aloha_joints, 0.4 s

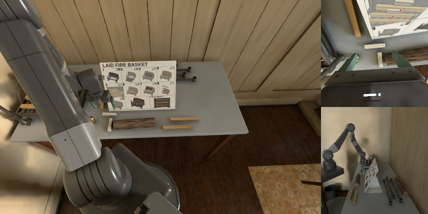R joints 24 51 102 0 27 29, 420 -230 100, 0 0 -100, -79 -61 0, 101. Torso joints 521. Base. Camera -124 -57 809, 34 -43 -83, -78 -62 0
[0.415, 0.895, 1.782, 0.004, 0.463, 0.501, 0.91, 0.521, 0.000, 0.000, 0.000]

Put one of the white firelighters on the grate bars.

[0.411, 0.984, 1.766, -0.015, 0.396, 0.521, 0.91, 0.520, 0.000, 0.000, 0.000]
